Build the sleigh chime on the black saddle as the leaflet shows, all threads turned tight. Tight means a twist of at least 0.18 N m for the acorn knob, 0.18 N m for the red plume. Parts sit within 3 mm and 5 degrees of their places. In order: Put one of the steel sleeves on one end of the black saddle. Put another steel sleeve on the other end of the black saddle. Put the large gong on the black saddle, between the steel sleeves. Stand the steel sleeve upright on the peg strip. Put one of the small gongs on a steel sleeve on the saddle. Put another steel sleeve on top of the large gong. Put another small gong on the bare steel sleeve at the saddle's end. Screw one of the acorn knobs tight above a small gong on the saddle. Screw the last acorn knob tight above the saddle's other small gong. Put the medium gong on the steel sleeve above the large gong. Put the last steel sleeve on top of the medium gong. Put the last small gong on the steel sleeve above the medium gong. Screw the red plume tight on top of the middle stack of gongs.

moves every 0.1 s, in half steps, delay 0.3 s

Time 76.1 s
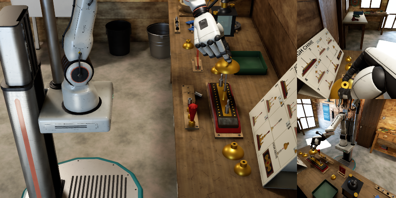C535 R573701604555583489481500402008t521544676i523582678m509564589r486561580l469559572e444627615

hold
hold
hold
hold
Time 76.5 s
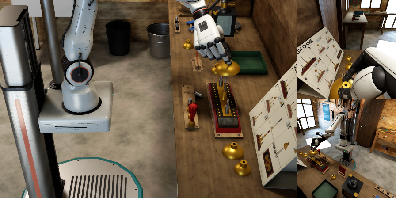C535 R573703604555583489481500402006t521545676i523581677m509564589r486561580l469559572e444627615

R494496497
hold
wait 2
R497512500
R497530500
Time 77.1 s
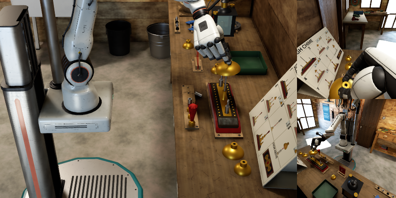C535 R573703604555583489481500402006t521545676i523581677m509564589r486561580l469559572e444627615

R497550500
R494560500
R494566500
R494566500
